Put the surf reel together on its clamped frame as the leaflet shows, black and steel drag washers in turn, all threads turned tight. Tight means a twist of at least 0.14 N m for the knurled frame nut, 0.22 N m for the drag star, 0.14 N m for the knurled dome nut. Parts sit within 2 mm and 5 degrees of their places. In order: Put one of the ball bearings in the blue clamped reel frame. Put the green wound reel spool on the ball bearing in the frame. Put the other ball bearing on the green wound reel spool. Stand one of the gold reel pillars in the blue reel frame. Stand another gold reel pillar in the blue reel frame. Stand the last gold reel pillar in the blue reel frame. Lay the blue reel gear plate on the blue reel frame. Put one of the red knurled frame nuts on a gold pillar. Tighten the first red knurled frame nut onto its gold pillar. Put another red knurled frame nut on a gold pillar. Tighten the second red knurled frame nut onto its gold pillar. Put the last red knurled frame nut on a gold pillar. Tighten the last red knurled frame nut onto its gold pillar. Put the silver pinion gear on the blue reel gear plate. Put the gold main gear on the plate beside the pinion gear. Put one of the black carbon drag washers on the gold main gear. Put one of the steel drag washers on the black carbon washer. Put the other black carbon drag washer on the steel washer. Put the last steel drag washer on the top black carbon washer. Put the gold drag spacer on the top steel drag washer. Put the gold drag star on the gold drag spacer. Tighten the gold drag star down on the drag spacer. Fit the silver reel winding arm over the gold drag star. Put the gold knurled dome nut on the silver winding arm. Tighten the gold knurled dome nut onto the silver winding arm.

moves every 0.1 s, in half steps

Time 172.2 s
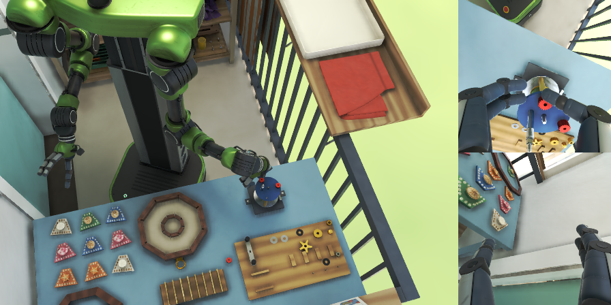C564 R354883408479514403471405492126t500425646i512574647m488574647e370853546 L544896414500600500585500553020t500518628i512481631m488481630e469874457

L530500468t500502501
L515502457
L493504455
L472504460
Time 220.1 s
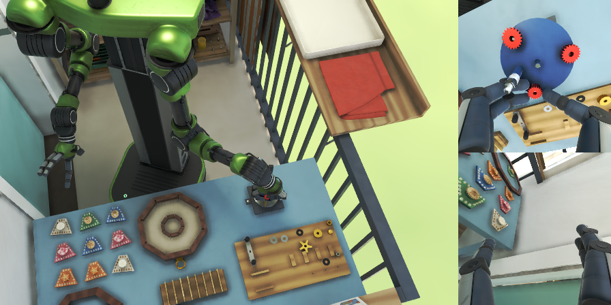C564 R355883408479514403471405492126t500425646i512574647m488574647e370853546 L553896395500600498598500482018t500520628i512484631m488485631e476874451

Lt500499501
hold
Lt500500501
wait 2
L500502500501480499500t500501500m500500499
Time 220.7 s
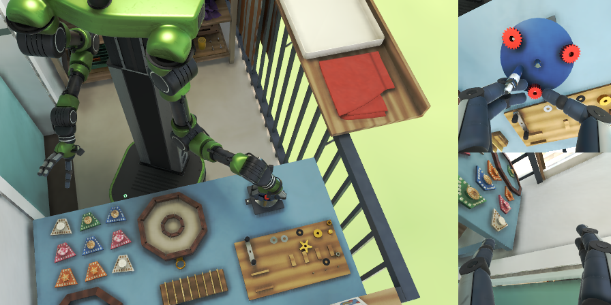C564 R355883408479514403471405492126t500425646i512574647m488574647e370853546 L553896395500600498598500482021t500519629i512482631m488481631e476874451

L500502500503460500500
L500502500503442500500i500499500
L501502501501436501500
L501502501500434500500
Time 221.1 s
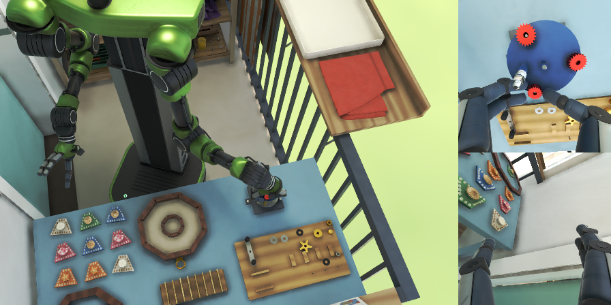C564 R355883408479514403471405492126t500425646i512574647m488574647e370853546 L553896395500600499600500507022t500520629i512481631m488482630e478873449

L501502501500436500500
L500502500501440499500
L500502500503446500500
L500500500503448500500
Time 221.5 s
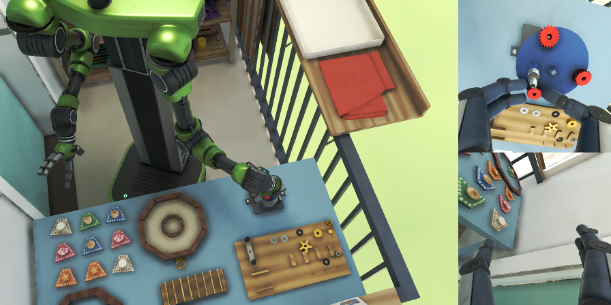C564 R355883408479514403471405492126t500425646i512574647m488574647e370853546 L553896395500600499592500539022t500520629i512481631m488481630e481873445

L500502503501448501500
L501502501501448501500
L501502501501452501500
L500502500501464501500
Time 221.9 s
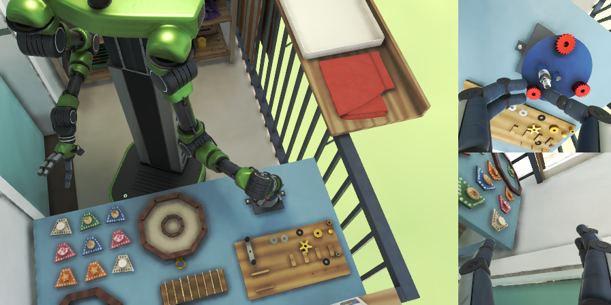C564 R355883408479514403471405492126t500425646i512574647m488574647e370853546 L553896395500600500578500563022t500520629i512481631m488481630e484872442

hold
hold
hold
hold
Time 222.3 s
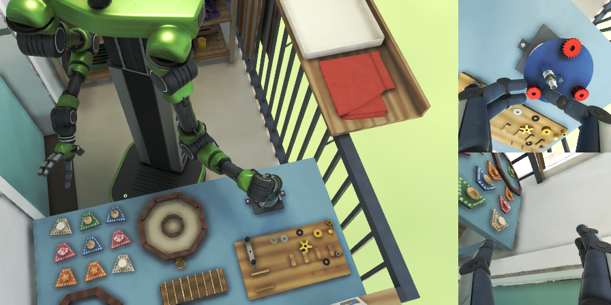C564 R355883408479514403471405492126t500425646i512574647m488574647e370853546 L553896395499600501572500570022t500520629i512481631m488481630e485871440

hold
Lt500495500i500506499m500505500
hold
Lt500495500
Lt500495500i500505500m500505500
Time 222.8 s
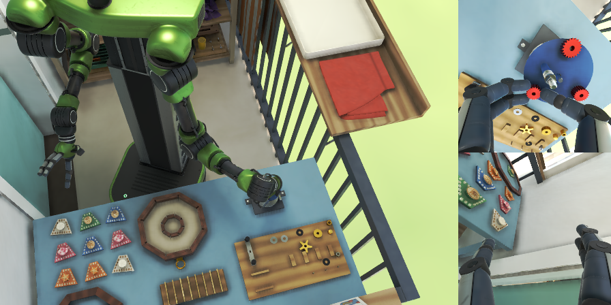C564 R355883408479514403471405492126t500425646i512574647m488574647e370853546 L553896395499600501572500570013t500516630i512486630m488486630e485871440

Lt500501500i500505500m500505500
Lt500501500i500500501m500505500
Lt500496498i500502499m500502499
Lt500487493i500507496m500506496
Lt500482488i500511493m500510493
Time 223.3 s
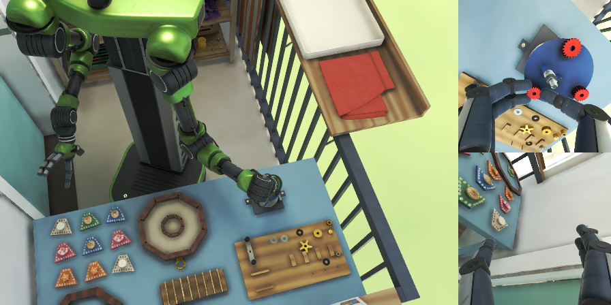C564 R355883408479514403471405492126t500425646i512574647m488574647e370853546 L553896395499600501572500570010t500515630i512488631m488488631e485871440

Lt500486491i500509494m500509494
L499500501500508500500i500510494m500510494
L499500501500522500500i500511494m500511494
L499500501499536499500t500486492
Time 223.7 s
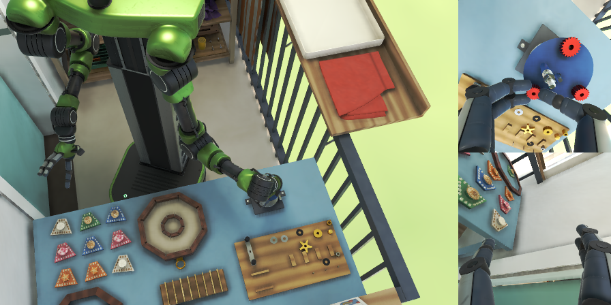C564 R355883408479514403471405492126t500425646i512574647m488574647e370853546 L553896395499600500574501567009t500514629i512487630m488488630e485872441

L499500501500544497500t500485491i500512493m500511493
L499500501500548497500t500484489i500514492m500512492
L499500501501550499500t500483488i500515491m500513491
L499500501501550499500
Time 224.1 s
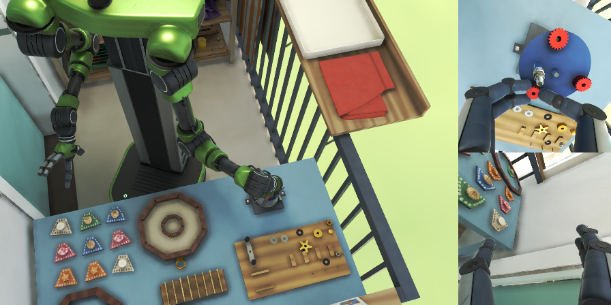C564 R355883408479514403471405492126t500425646i512574647m488574647e370853546 L554896395499600500588501547009t500513629i512487630m488488630e482872444

L499500501501550499500
L499500501501550499500
L499500501500552497500
L499500501500552497500
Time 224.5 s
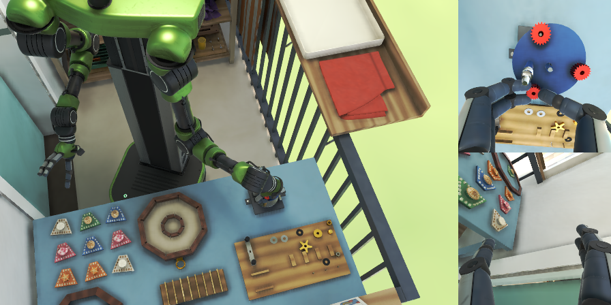C564 R355883408479514403471405492126t500425646i512574647m488574647e370853546 L554896395499600501597501522009t500513629i512487630m488489630e480873446

L499500501500552497500
L499500501500546497500
L499500501500536497500
L499500501500528497500
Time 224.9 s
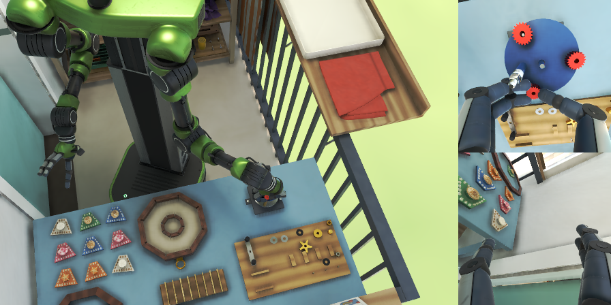C564 R355883408479514403471405492126t500425646i512574647m488574647e370853546 L554896395500600500600500498009t500513629i512486631m488489630e478873449

L497500503500522500500
L499500504500520500500
L499500504501518499500
L499500504500516497500
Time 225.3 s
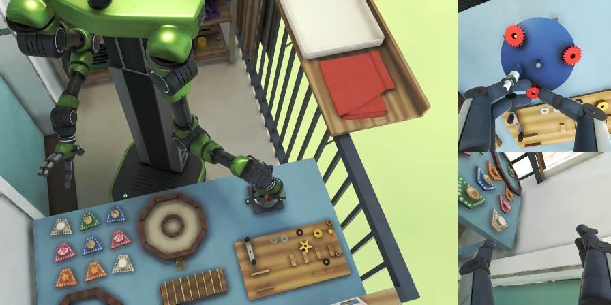C564 R355883408479514403471405492126t500425646i512574647m488574647e370853546 L553896395499600500599501487009t500513628i512486631m488489630e477874450

hold
Lt500484490i500517490
hold
hold
L499500501500500500500
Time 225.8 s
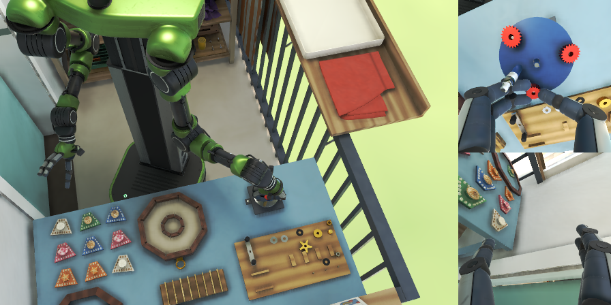C564 R355883408479514403471405492126t500425646i512574647m488574647e370853546 L553896394500600500599500483009t500513629i512486631m488489630e477874450

hold
hold
hold
L499502501500500500500
hold
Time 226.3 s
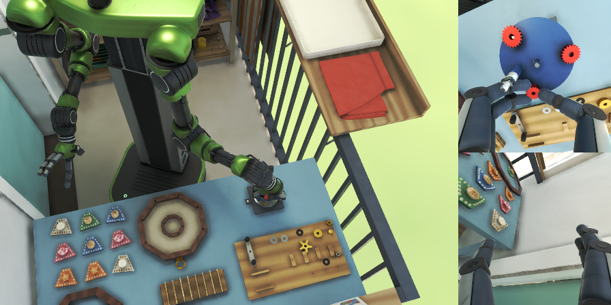C564 R355883408479514403471405492126t500425646i512574647m488574647e370853546 L553896395499600500599501484008t500513629i512486631m488489630e477874450

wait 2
Lt500485491m500512492
Lt500492496i500508496m500506496
Lt500501500i500501500m500499500
Lt500502500i500499500m500498500
Lt500503500i500497500m500497500
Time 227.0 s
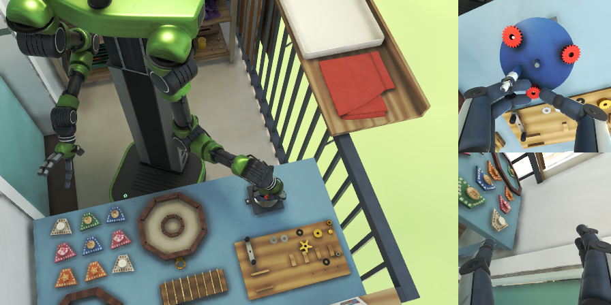C564 R355883408479514403471405492126t500425646i512574647m488574647e370852546 L553896395499600500599501485011t500515629i512486631m488488630e477874450

Lt500503500i500495500m500496500
Lt500503500m500496500
hold
L500500500i500499500m500496500
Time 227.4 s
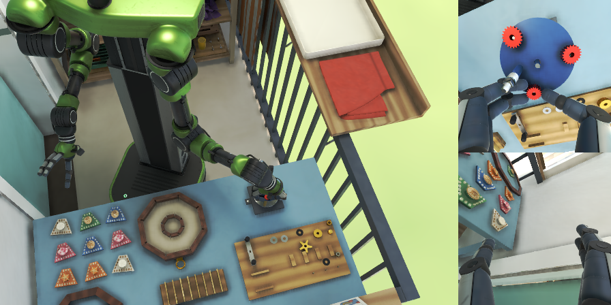C564 R355883408479514403471405492126t500425646i512574647m488574647e370853546 L553896395499600500599501484018t500518629i512482631m488484630e477874450

Lt500501500
hold
hold
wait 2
L499482499500502497500
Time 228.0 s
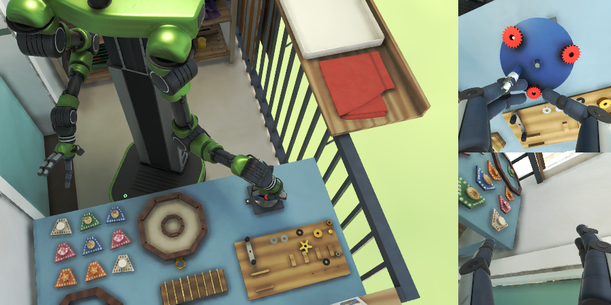C564 R355883408479514403471405492126t500425646i512574647m488574647e370853546 L553896395499600500599501484021t500519629i512481631m488481630e477874450

L500464492
L501450460
L504450425
L507452392
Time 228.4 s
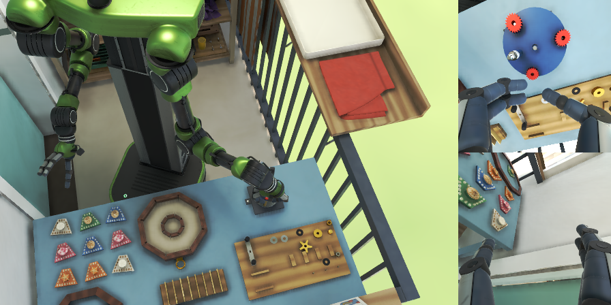C564 R354883408479514403471405492126t500425646i512574647m488574647e370852546 L554889388500600500599500483021t500519629i512481631m488481630e480873446

L506456372
L506458364
L506460361
L506462361
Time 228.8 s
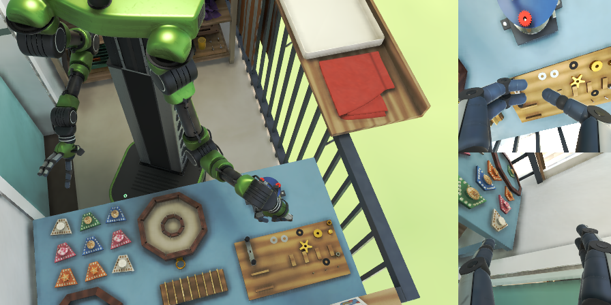C564 R355883408479514403471405492126t500425646i512574647m488574647e370852546 L555882367500600501599500483021t500519629i512481631m488481630e490868431

L506462361
L506464361
L506464361
L506464361
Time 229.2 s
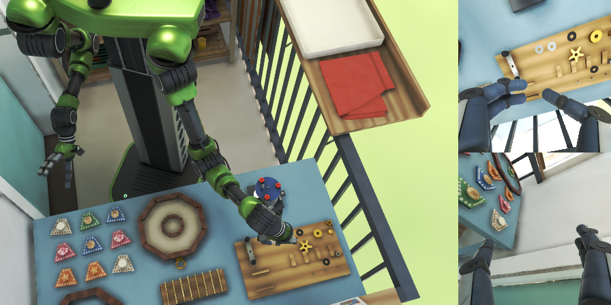C564 R355883408479514403471405492126t500425646i512574647m488574647e370852546 L556876345500600501599500483021t500519629i512481631m488481630e497860415

L506464361
L506466361
L505472365
L503492391
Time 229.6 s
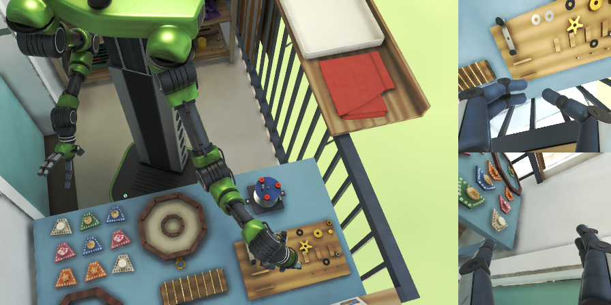C564 R355883408479514403471405492126t500425646i512574647m488574647e370852546 L557871323500600501599500483021t500519629i512481631m488481630e501847398

L503510421
L500518456
hold
L500506494
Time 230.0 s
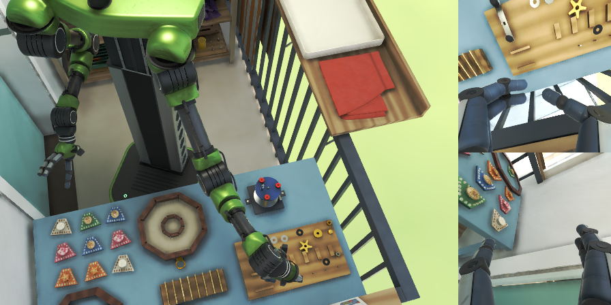C564 R355883408479515403471405492126t500425646i512574647m488574647e370853546 L558873315500600501599500483021t500519629i512481631m488481630e502840392

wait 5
L500500503
L500498503
hold
L500500503
hold
hold
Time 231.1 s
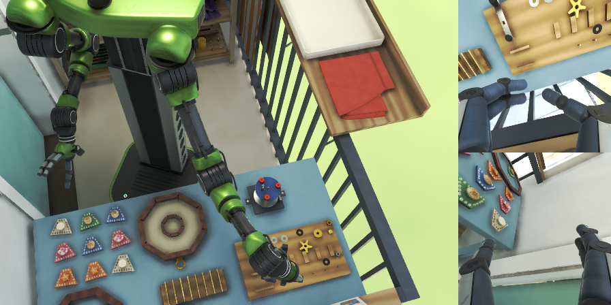C564 R355883408479514403471405492126t500425646i512574647m488574647e370853546 L558873315500600500599500483021t500519629i512481631m488481630e502840392

B498502500
B493508500
B485518500
B477527500
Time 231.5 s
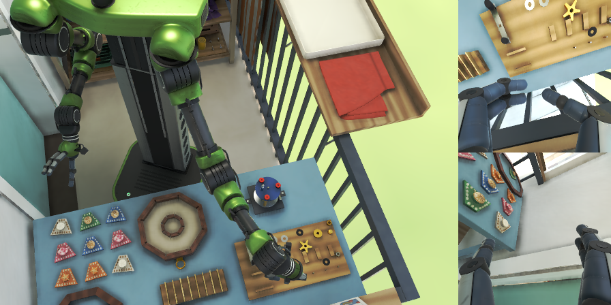C564 R360883410479515403471405492126t500425646i512574647m488574647e374853548 L563873317501600500599499483021t500519629i512481631m488481630e507840394

B469534500
B464541500
B460546499
B458548499
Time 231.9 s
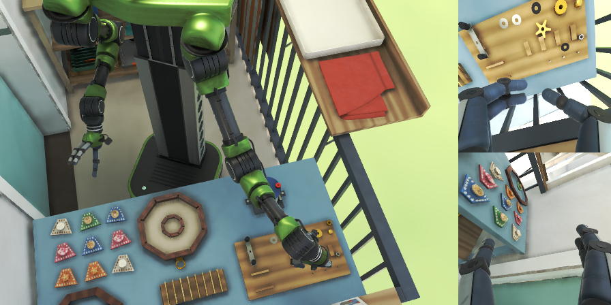C564 R382883422479514403471405492126t500425646i512574647m488574647e394852558 L585873328500600500599500483021t500519629i512481631m488481630e527840403

B457548500
B459547500
B461545500
B465541500
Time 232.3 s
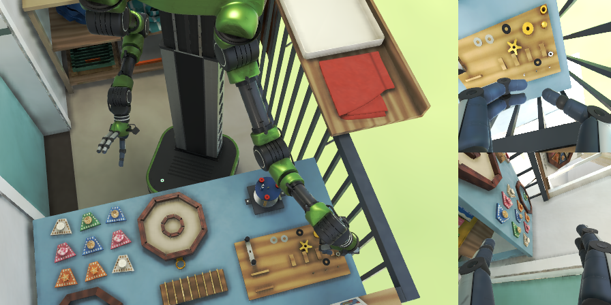C564 R407883433479514403471405492126t500425646i512574647m488574647e419853570 L610873339500600500599500483021t500519629i512481631m488481630e552840415

B470534500
B477526499
B484518500
B492509500
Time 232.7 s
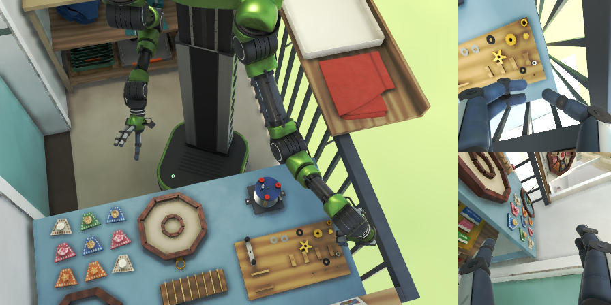C564 R420883439479514403471405492126t500425646i512574647m488574647e435852577 L623873345500600500599500483021t500519629i512481631m488481630e567840422

hold
hold
hold
hold
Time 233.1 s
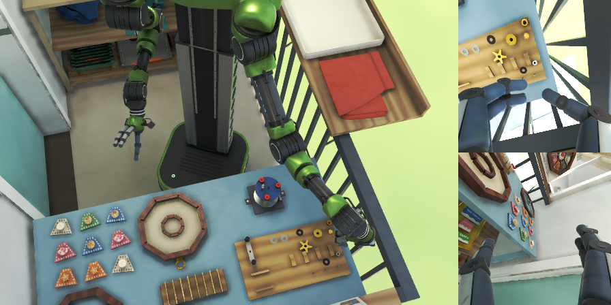C564 R419883438479515403471405492126t500425646i512574647m488574647e434853577 L621873345500600500599500483021t500519629i512481631m488481630e567840422

hold
hold
L499506501t500496498i500503498m500503499
L497542503t500498500i500503500m500503500
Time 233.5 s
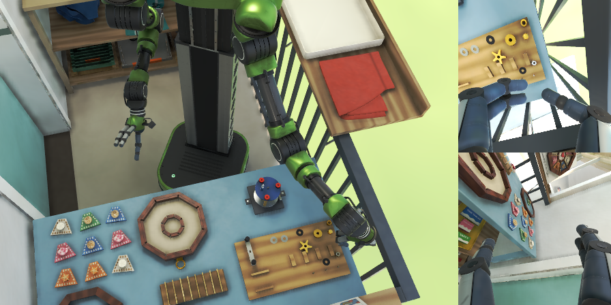C564 R419883439479514403471405492126t500425646i512574647m488574647e434853577 L622874345500600500599500483018t500518628i512483630m488482630e567840422

L500588506500498500500t500495498i500504499m500504499
L503626506t500500502i500501501m500501501
L505642507t500496499i500503499m500503499
L503644506499498501500t500502502i500499501m500499501
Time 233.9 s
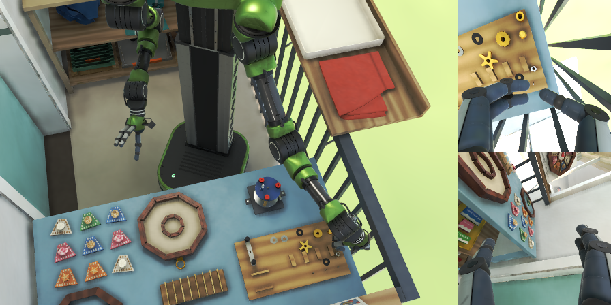C564 R419883439479514403471405492126t500425646i512574647m488574647e434853577 L623892345500600501599500484013t500515629i512485630m488485630e566843424

L500636506
L499614504497498500500t500502501
L499586504t500501500
L499554501
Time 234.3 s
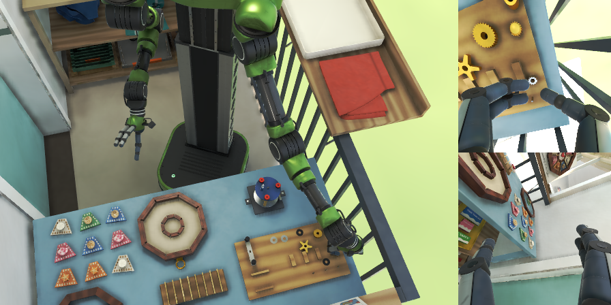C564 R419883439479515403471405492126t500425646i512574647m488574647e434853577 L623909346500600500599500485016t500517630i512484631m488484631e566843425

L499530501
L499514501
hold
hold
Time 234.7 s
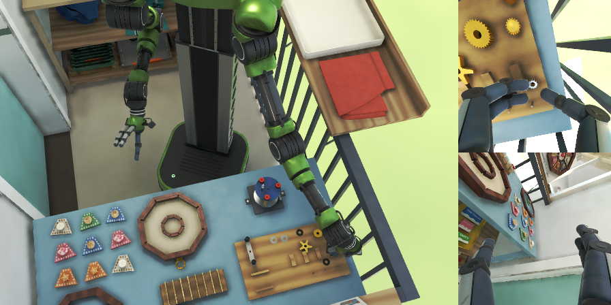C564 R419883439479514403471405492126t500425646i512574647m488574647e434853577 L623912346500600500599500485016t500517629i512484631m488484631e566843424

hold
hold
hold
hold
L497500500
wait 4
L500486500499494501500t500508500i500492500m500492500
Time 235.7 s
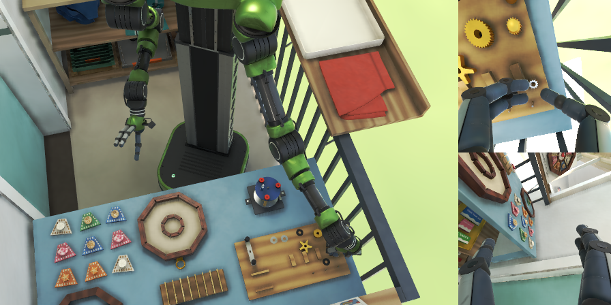C564 R419883439479514403471405492126t500425646i512574647m488574647e434853577 L622912346500600500599500485016t500517629i512484631m488484631e566843424

L500474500494484503500t500514500i500486500m500486500
L499468499488466508500
L497474497481450512500
L494482495475438515500
